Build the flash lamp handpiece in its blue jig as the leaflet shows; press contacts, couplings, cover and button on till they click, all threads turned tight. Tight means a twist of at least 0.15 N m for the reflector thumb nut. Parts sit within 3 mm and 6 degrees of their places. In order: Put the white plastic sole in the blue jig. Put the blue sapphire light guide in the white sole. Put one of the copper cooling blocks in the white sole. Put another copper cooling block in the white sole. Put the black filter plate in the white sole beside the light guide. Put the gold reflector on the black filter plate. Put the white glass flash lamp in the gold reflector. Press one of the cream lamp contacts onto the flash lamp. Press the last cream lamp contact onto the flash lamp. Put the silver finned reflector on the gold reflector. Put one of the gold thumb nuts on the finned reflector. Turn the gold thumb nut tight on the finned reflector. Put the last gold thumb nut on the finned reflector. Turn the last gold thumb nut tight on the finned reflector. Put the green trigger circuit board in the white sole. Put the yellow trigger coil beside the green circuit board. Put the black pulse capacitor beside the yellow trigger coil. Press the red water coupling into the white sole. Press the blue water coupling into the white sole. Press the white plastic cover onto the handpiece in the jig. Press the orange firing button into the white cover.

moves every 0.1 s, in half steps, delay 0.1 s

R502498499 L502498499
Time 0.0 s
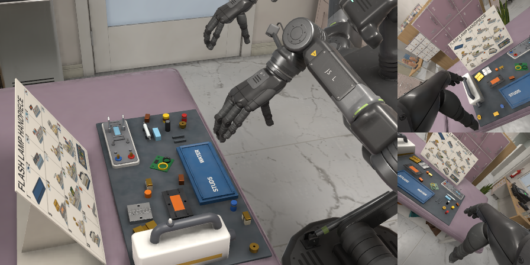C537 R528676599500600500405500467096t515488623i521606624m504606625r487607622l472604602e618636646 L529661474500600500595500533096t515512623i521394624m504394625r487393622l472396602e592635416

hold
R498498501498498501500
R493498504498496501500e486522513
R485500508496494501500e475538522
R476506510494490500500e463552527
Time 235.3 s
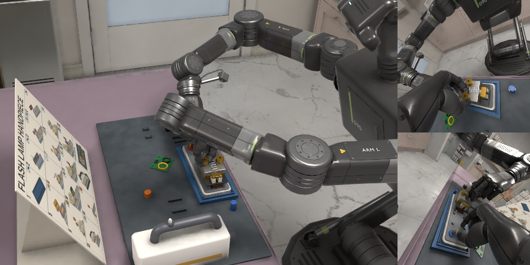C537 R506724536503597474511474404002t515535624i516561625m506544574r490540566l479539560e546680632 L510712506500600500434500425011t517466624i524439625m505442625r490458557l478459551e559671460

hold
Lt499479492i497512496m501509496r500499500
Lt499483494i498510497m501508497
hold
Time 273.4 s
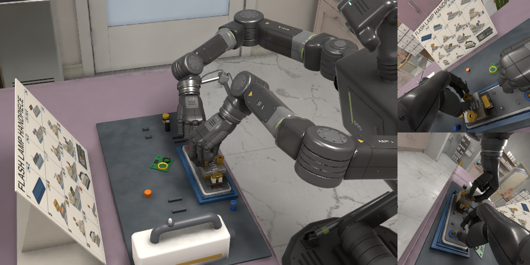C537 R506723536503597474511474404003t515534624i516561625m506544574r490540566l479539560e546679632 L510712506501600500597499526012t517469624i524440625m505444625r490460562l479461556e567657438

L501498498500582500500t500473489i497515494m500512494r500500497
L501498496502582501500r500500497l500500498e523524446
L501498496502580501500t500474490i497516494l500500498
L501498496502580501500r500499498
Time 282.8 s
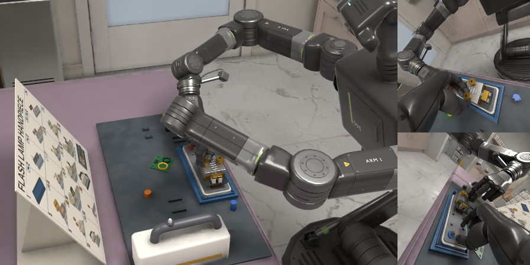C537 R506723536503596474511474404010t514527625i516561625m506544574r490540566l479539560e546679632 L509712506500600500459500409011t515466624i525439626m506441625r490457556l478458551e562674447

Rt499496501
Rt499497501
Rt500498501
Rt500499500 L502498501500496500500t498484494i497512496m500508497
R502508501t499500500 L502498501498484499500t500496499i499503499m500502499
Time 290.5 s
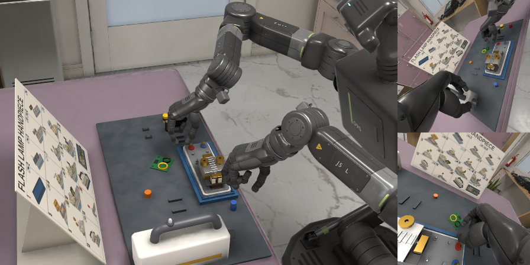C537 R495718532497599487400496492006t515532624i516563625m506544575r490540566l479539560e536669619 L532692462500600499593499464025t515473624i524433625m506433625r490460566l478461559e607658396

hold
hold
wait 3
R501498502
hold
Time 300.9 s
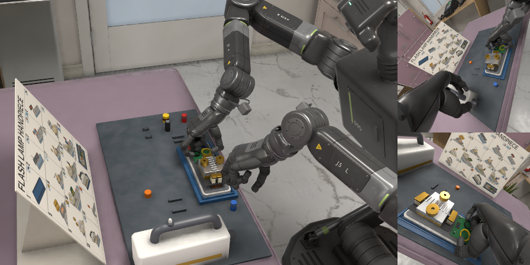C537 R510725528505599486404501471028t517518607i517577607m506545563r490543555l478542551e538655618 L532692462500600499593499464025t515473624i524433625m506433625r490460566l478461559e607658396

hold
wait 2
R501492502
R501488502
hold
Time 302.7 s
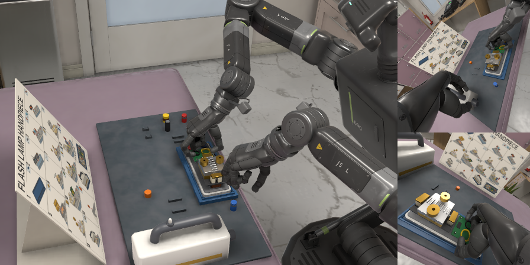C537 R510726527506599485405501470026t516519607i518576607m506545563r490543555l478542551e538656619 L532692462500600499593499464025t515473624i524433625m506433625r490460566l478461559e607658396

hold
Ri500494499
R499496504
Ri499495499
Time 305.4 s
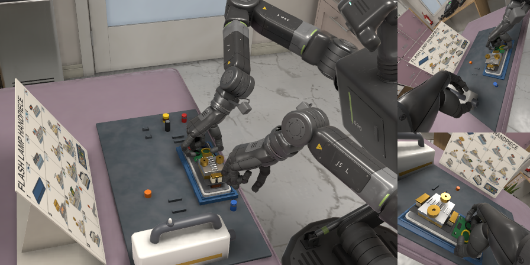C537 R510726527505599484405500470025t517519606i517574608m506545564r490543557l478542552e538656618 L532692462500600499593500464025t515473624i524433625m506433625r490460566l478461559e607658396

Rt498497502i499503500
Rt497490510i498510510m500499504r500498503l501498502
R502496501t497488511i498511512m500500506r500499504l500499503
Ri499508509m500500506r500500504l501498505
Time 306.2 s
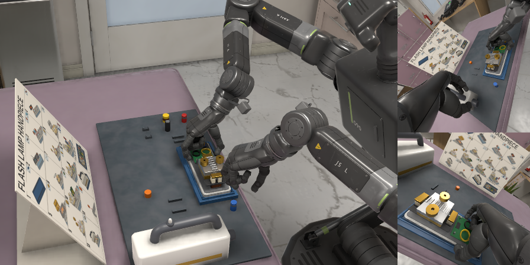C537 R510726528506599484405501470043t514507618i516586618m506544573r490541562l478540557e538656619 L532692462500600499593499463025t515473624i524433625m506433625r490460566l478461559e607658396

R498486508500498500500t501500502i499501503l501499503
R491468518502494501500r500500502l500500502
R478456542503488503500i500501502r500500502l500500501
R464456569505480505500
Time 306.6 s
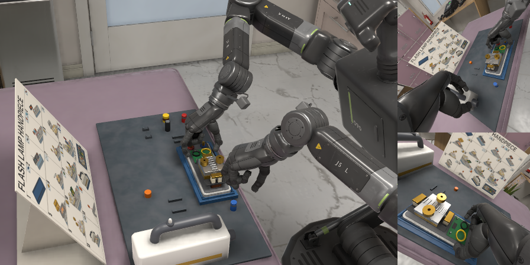C537 R508722530506599485405501468044t515507620i515587621m506543574r490541564l479539559e539656621 L532692462500600499593499464025t515473624i524433625m506433625r490460566l478461559e607658396

R459472582505476505500r500499501e556518567
R460492578505474505500e549520555
R468510564505478505500e535524539
R474516549505484504500e521530529
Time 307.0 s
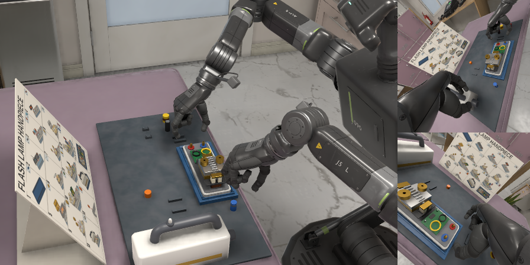C537 R499719547504599490413498451043t515507620i515587621m506543574r490540566l478539559e551659635 L532692462500600499593499464025t515473624i524433625m506433625r490460566l478461559e607658396

R485512531503490503500e510524515
R494506515e504512507
Re500502500
hold
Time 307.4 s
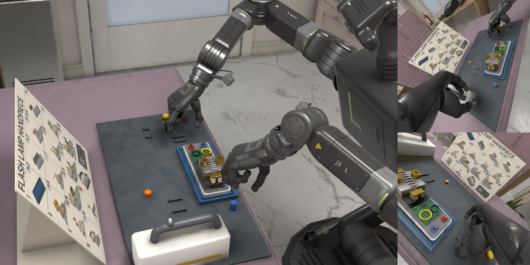C537 R497721551503600491415498447043t515507620i515587621m506543574r490540566l478539559e553663638 L532692462500600499593499464025t515473624i524433625m506433625r490460566l478461559e607658396

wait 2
Rt500498501i499503501
Rt501492503i500509503
Rt502486504i500515504
Rt501485502i501513502
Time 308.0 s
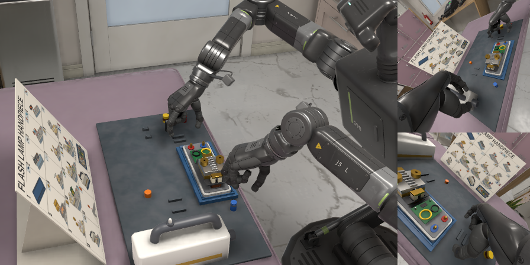C537 R497721551503600491415498447057t516499623i515597624m506543574r490540566l478539559e553663637 L532692462500600499593499464025t515473624i524433625m506433625r490460566l478461559e607658396

Rt501490500i500508499
Rt498495499i500503499
Rt499497499
hold
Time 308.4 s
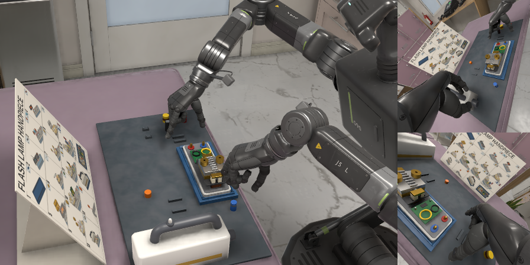C537 R497721551503600491415498447070t515488623i515604624m506543574r490540566l478539559e553663637 L532692462500600499593499464025t515473624i524433625m506433625r490460566l478461559e607658396

hold
R490484522502494501500t500506502i500498501
R476474547503486503500t500513502i500493502
R460474578505476504500t500517501i500489501
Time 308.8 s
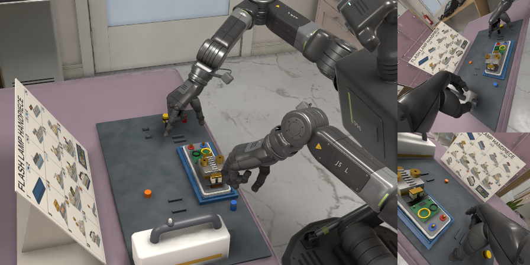C537 R495720553503600492416498445069t515490624i515604624m506543574r490540566l478539559e554663638 L532692462500600499593499464025t515473624i524433625m506433625r490460566l478461559e607658396

R450486596507470504500i500488501
R448504598509470505500t499509500i500489500
R455518587509472505500t499511500i500488500
R468528562507480504500t500508500i500489500
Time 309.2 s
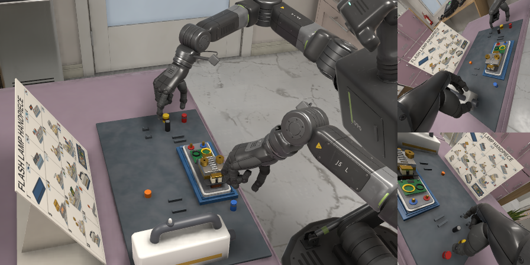C537 R485719574501600498430500429042t515508625i515587626m506543574r490540566l478539559e559667643 L532692462500600499593499464025t515473624i524433625m506433625r490460566l478461559e607658396

R481526540503486503500i500489500
R493518519t500503500i500495500
Rt500503500i500496500
hold
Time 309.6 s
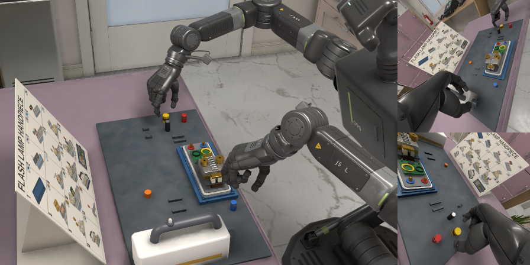C537 R482724579500600499434500424030t515515624i515577626m506543574r490540566l478539559e560669643 L532692462500600499593499464025t515473624i524433625m506433625r490460566l478461559e607658396

R502496499t500501500i500497500
Rt500505499i500493499m500500498r500500498l501500498
R502502499502500501500t500504500i500494500m500500501r499500500l501500500
R502510499t500504500i500495500m500500501r500500501
R502520499t500504500i500496500l500500501
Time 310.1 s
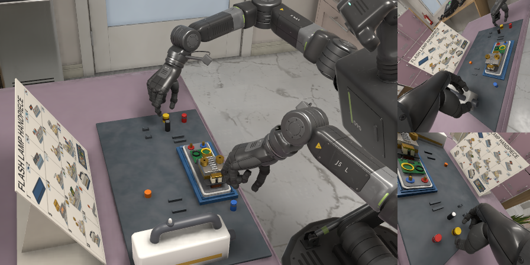C537 R482725579500600500434500424022t515519624i515571625m506543574r490540565l479539559e559669643 L532692462500600499593499464025t515473624i524433625m506433625r490460566l478461559e607658396

R502528499t500504500i500495500e493498496
R502524499t500504500i500495500
R502510499t500504500i500495500
Rt500504500i500495500
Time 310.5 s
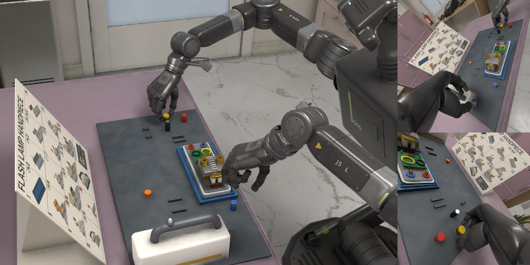C537 R482729579500600500434500424016t515523624i515566626m506543574r490540566l479539559e559669643 L532692462500600499593499464025t515473624i524433625m506433625r490460566l478461559e607657396

Rt500504500i500495500
Rt500504500i500495500
Rt500504500i501494500
Rt500504500i501494500
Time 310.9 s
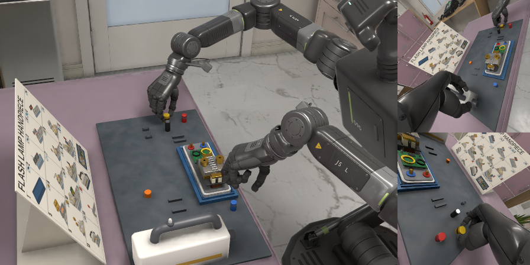C537 R482729579500600500434500424009t515528624i515561626m506543574r490540566l479539559e559669643 L532692462500600499593499464025t515473624i524433625m506433625r490460566l478461559e607658396

Rt500502500i501496499
Rt500506498i501493497m500500498r500500498l500500499
Rt501511497i502489496m500500497r500500497l500500497
Rt501512497l501500497
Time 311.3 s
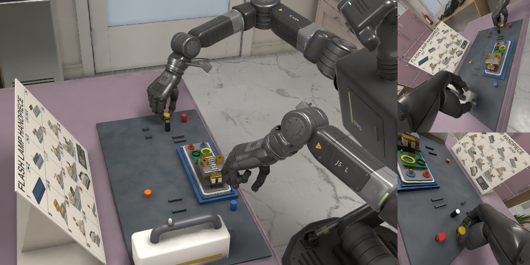C537 R482729579500600500434500425008t515528624i516559625m506543573r490540565l479539558e559669643 L532692462500600499593499464025t515473624i524433625m506433625r490460566l478461559e607658396

Rt501513497i501489496m500500497r500500497
R503478497m500500497r500500497l501501498
R504448495m500500497l500500498
R516432473t502512497m500500497r499500497l500500498
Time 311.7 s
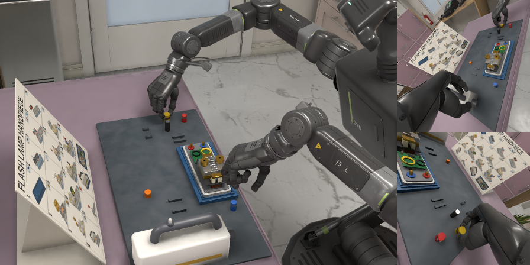C537 R482725579500600500434500424007t515529624i516559625m506544569r491540561l479540555e559668643 L532692462500600499593499464025t515473624i524433625m506433625r490460566l478461559e607658396

R540440438m500500497l500500498
R560460403m500500497r500500497l500501498e484480489
R572476383e472474480
R576488378m500500497r500501498l500501498e464468467
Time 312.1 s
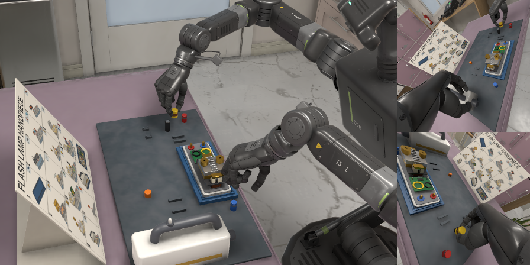C537 R492717563500600500434500425007t515529624i516558625m507544566r490540558l479540553e557665641 L532692462500600499593499464025t515473624i524433625m506433625r490460566l478461559e607657396

R578492376e454464456
R574492384e450460449
R566492396m500501498r500501499l500501499
R553496415
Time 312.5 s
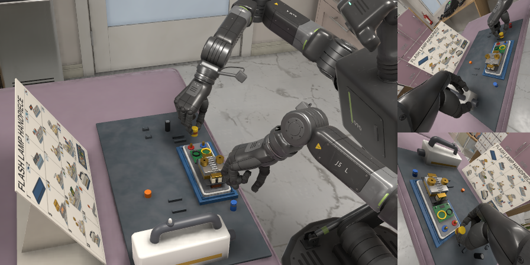C537 R506716540500600501434500424007t515529624i516558625m507544563r490541557l478541551e548657632 L532692462500600499593499464025t515473624i524433625m506433625r490460566l478461559e607658396

R540504437
R526506459r499501499
R513504483
hold
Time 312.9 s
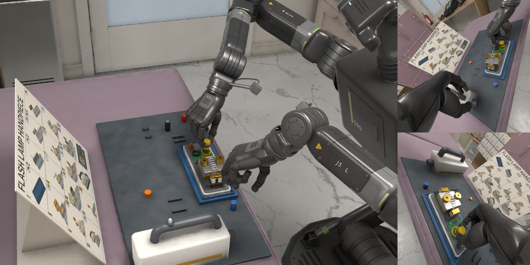C537 R512717530500600500434500425008t515529624i516558625m507545562r490542556l478542551e543655625 L532692462500600499593499464025t515473624i524433625m506433625r490460566l478461559e607657396

R502498501
hold
hold
R500500500501500498500
R498502499
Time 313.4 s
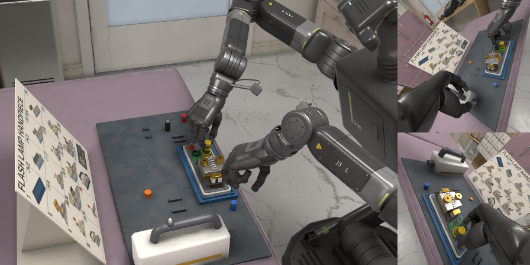C537 R512717530501600500434501425008t515529624i516558625m507545562r490542556l478542551e543655625 L532692462500600499593499464025t515473624i524433625m506433625r490460566l478461559e607657396

R498504499
R500506500
R502508501
R502508501
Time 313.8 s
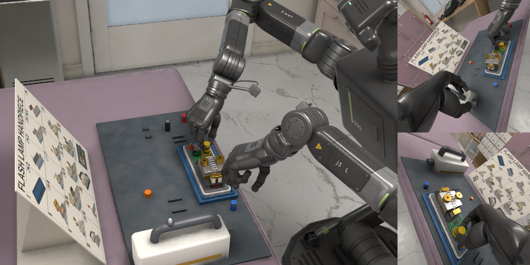C537 R511719530501600500434501425008t515529624i516558625m507545562r490542556l478542551e542656625 L532692462500600499593499464025t515473624i524433625m506433625r490460566l478461559e607657396

R502508499502500501500
R502508499
hold
hold
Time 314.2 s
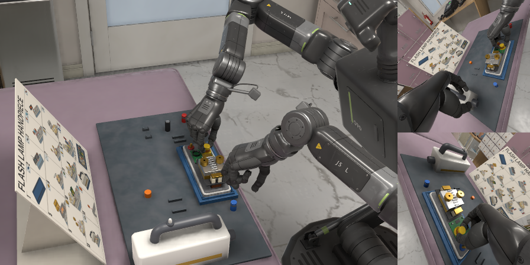C537 R511720530501600501434502425008t515529624i516558625m507545562r490542556l478542551e542656624 L532692462500600499593499464025t515473624i524433625m506433625r490460566l478461559e607657396

R501500502
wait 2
R502500501t501506499i501495499
R502500501500498500500t499500500i500500501
Rt500499500i500501500
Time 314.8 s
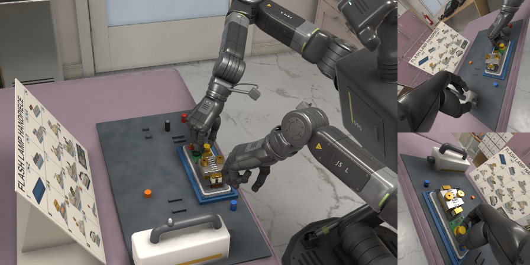C537 R511720530501600501435502424009t515528624i516559626m507545562r490542556l478542551e542656624 L532692462500600499593499464025t515473624i524433625m506433625r490460566l478461559e607658396

R502500501500500500500t500498500i500501499
Rt500498500i500502499
Rt500497500i499503500
R504496501t500496500i499507500m500499504r500500503l500499503
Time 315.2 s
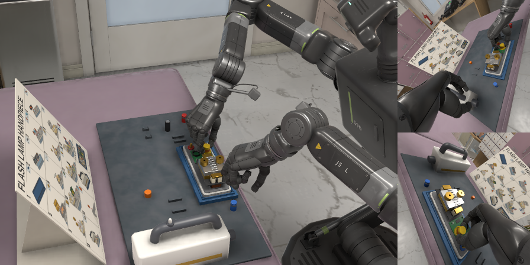C537 R511721530501600501435502424012t515526625i516562625m507545562r490542556l478542551e542656624 L532692462500600499593499464025t515473624i524433625m506433625r490460566l478461559e607658396

R502492507t500499500r500499504
R487484523t500501500m500499508r500498507l501498506e517496515
R469478543t500502500m500500504l500499503
R449476571r500500504l500500503
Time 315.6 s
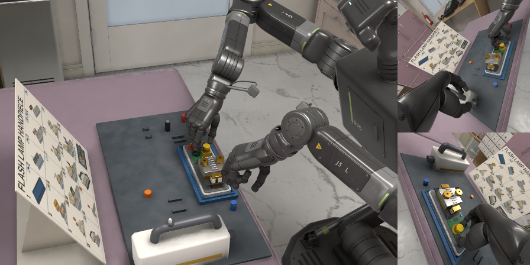C537 R509718534501600501435502424016t515525625i515568625m507543569r490540562l478540556e545656628 L532692462500600499593500463025t515473624i524433625m506433625r490460566l478461559e607657396

R433480593m499500502r500500502l500500502
R424490603r500500502
R424500601499500502500
R433510591m500500502r500500502l501500501e522518525
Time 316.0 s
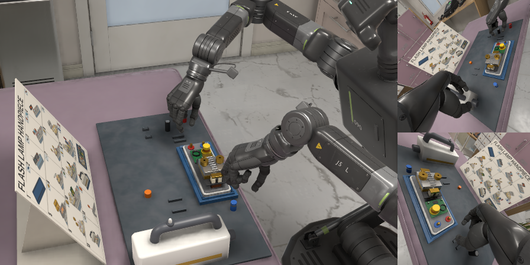C537 R494717554501600501435501424015t515525625i515568625m506543571r490540565l478540558e553662637 L532692462500600499593499464025t515473624i524433625m506433625r490460566l478461559e607657396

R443514580499500502500m500500502
R457516559m500500502
R470518541m500500502l500499501
R486510521m500501502
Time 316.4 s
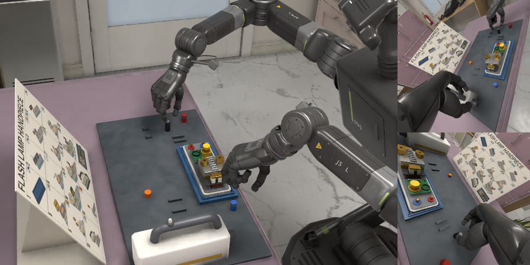C537 R484720567500600500435500424015t515525625i515568625m506543573r490540566l479540559e555665639 L532692462500600499593499464025t515473624i524433625m506433625r490460566l478461559e607657396

hold
R502496499
hold
hold
R501506498t500502500i500499500
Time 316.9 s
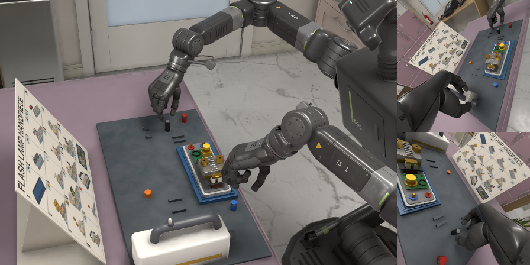C537 R484721568500600500435500424015t515525625i515568625m506544574r490540566l478539560e555665639 L532692462500600499593499464025t515473624i524433625m506433625r490460566l478461559e607657396

R501516498499502502500t500507499i501494499m500500499r500500498l501500499
R502528499t500502500i500499500m500500501r501500500l501500500
R502530499t500505499i500495499m500500499r500500499l501500499
R502520499t500498500i500501500m500500501r500500501l500500501
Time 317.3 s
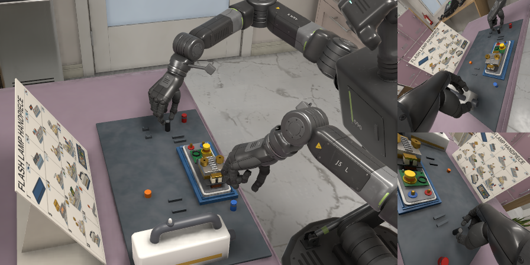C537 R484726567500600500434500425010t515530624i515565625m506543574r490540566l479539559e555666639 L532692462500600499593499464025t515473624i524433625m506433625r490460566l478461559e607657396

hold
R502498501i500502501
hold
hold
R502496499500498500500t500504500i500495500
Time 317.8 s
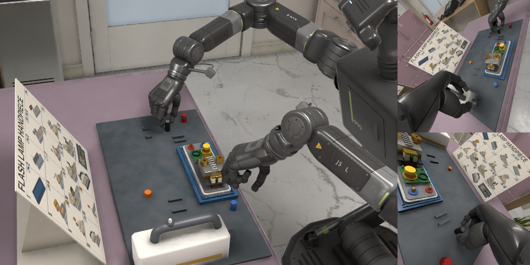C537 R484727567500600500434500425012t515528624i515566626m506543575r490540566l479539560e555667639 L532692462500600499593499464025t515473624i524433625m506433625r490460566l478461559e607657396

Ri500494500
Rt500504500i500494500
Rt500504500i501494500
Ri501494500
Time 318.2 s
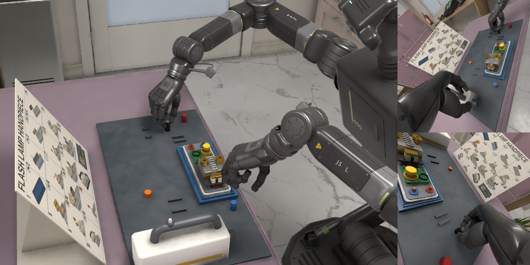C537 R484727567500600500435500424006t515531624i515561626m506544575r490540566l479539560e555667639 L532692462500600499593499464025t515473624i524433625m506433625r490460566l478461559e607657396

Rt500501500i500497499
Rt501505498i501493497m500500498r500500498l500500498
R502494499t501510497i501490496m500500497r500500497l501500497
R507470490500498500500t501512496i502490496
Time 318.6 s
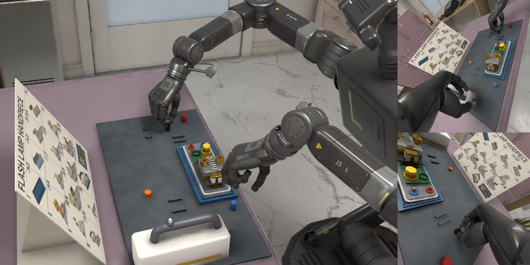C537 R484727567500600500435500424005t515531624i516558625m506544574r490540565l478539559e555667639 L532692462500600499593499464025t515473624i524433625m506433625r490460566l478461559e607657396

R513442475500492500500t501512497i502490497m500500497r500500497l501501497
R533428441500478500500m500500497r500500497e483472485
R550434410500466500500m500500497l501500498e472466474
R563452387500458500500i501489496m500500497r500500497l500500498e461466460
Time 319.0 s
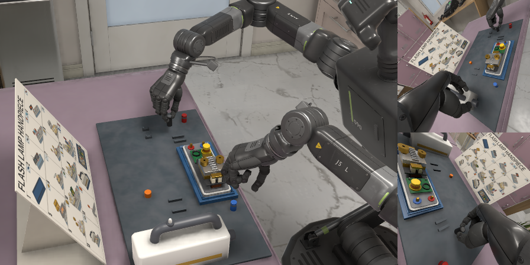C537 R488717560500600500442500418003t515533624i516559626m506544570r490540562l479540556e552662637 L532692462500600499593499464025t515473624i524433625m506433625r490460566l478461559e607657396

R564472383500456500500e453472452
R561492392500458500500m500500497r500501497l500500498e454478448
R556504403500462500500e456486448
R543512427498472499500m500500497r500501498l500501498e464494457
